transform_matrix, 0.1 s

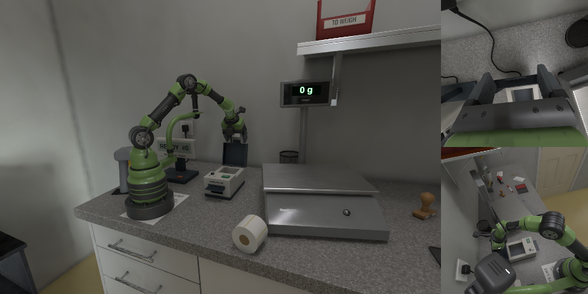R 212 383 200, 0 47 -88, 100 -1 0, 78. Camera 572 -556 419, -42 87 -25, 91 42 -5
matrix: 0.009 1.000 0.000 0.212 0.884 -0.008 0.467 0.383 0.467 -0.004 -0.884 0.200; gripper: 0.078

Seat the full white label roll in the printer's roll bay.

matrix: 0.077 0.997 0.021 0.215 0.872 -0.078 0.484 0.361 0.484 -0.019 -0.875 0.223
